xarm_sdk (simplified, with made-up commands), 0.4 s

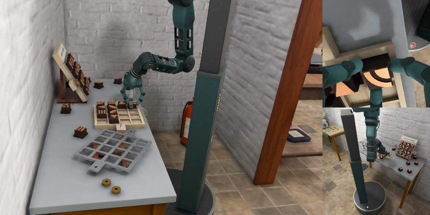R 231 141 43, 0 0 -100, -97 23 0, 43, tips 0 -30 153, 26 15 152, -25 15 152. Base. Camera -288 1398 637, 25 -88 -41, -94 -32 9
arm.set_servo_cartesian([231.1, 140.5, 43.5, 179.9, 0.0, -103.4])
arm.set_gripper_position(245)
arm.move_thumb(0.0, -30.3, 152.6)
arm.move_index(25.5, 14.7, 152.4)
arm.move_middle(-25.1, 14.5, 152.3)
base.move(0.0, 0.0, 0.0)

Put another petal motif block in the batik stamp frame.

arm.set_servo_cartesian([240.4, 129.0, 69.8, 180.1, -0.1, -104.3])
arm.set_gripper_position(350)
arm.move_thumb(0.0, -38.8, 152.6)
arm.move_index(33.8, 18.9, 152.4)
arm.move_middle(-33.4, 19.7, 152.3)
